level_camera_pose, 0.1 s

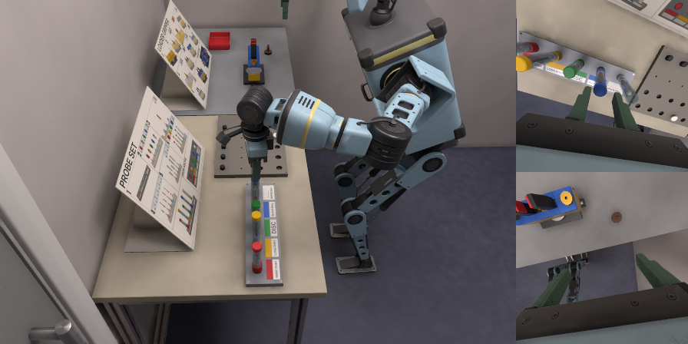R 108 717 1679, 0 100 0, -2 0 100, 110. L -8 768 785, 0 100 0, -14 0 99, 37. Base. Camera 935, 0 70 71, 100 0 0
R527679670500600500498500600110 L498692446500600500486500599037 B500500500

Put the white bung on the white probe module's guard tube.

L500688455500600500488500599037
